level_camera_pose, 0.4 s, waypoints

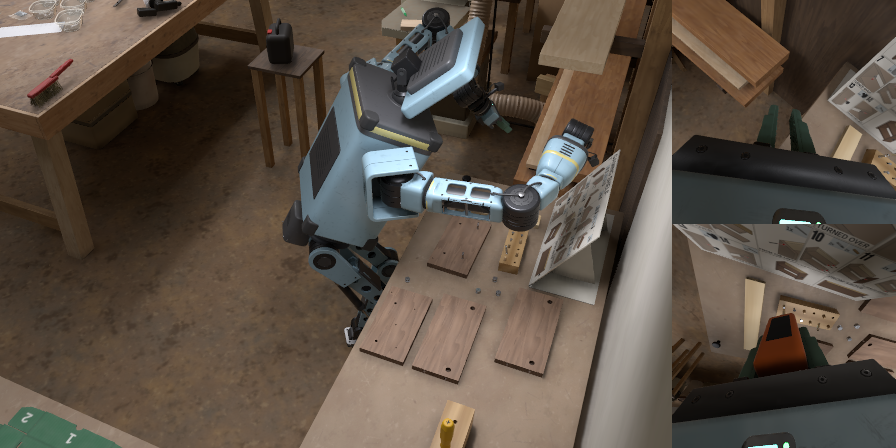R 574 1308 1543, -22 97 6, 8 8 -99, 42. L 515 1319 1885, 71 70 6, 9 0 -100, 18. Base. Camera 2312, -3 68 73, 100 5 0
R643827636478597506508508401042 L629830721571570506509500400018 B500500500

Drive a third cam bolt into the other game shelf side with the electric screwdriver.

R643828636479597506508508401032
